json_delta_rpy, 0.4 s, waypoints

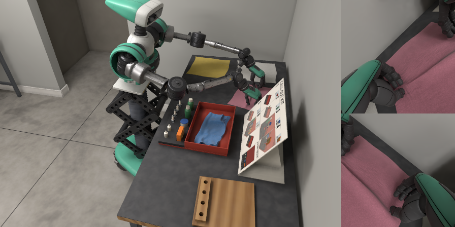R 707 -52 21, 2 8 -100, 100 8 2, 20, tips 15 29 125, 21 64 125, 3 64 125, -13 65 122, -28 67 109. L 722 136 15, 0 -9 -100, -96 27 -3, 7, tips 15 -38 123, 21 -60 125, 4 -60 125, -12 -56 122, -28 -58 109. Base. Camera 645 -1361 975, -24 74 -63, 96 27 -5

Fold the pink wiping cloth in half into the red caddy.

{"right": {"position": {"x": -0.8, "y": -1.4, "z": 9.0}, "grip": 0.65, "thumb": {"thumb_x": 0.0, "thumb_y": -22.2, "thumb_z": -0.7}, "index": {"index_x": 0.0, "index_y": 22.6, "index_z": 0.1}, "middle": {"middle_x": 0.8, "middle_y": 22.7, "middle_z": 0.0}, "ring": {"ring_x": 0.0, "ring_y": 20.8, "ring_z": 0.1}, "little": {"little_x": 0.9, "little_y": 19.7, "little_z": 0.2}}, "left": {"position": {"x": 0.1, "y": 0.0, "z": -1.0}, "rotation": {"roll": 0.0, "pitch": 0.1, "yaw": 0.0}, "grip": 0.08, "thumb": {"thumb_x": 0.0, "thumb_y": 0.9, "thumb_z": 1.0}, "index": {"index_x": 0.0, "index_y": -0.2, "index_z": 0.0}, "middle": {"middle_x": -0.1, "middle_y": -0.5, "middle_z": -0.1}, "ring": {"ring_x": 0.0, "ring_y": -0.6, "ring_z": 0.0}, "little": {"little_x": 0.1, "little_y": -0.5, "little_z": 0.0}}}
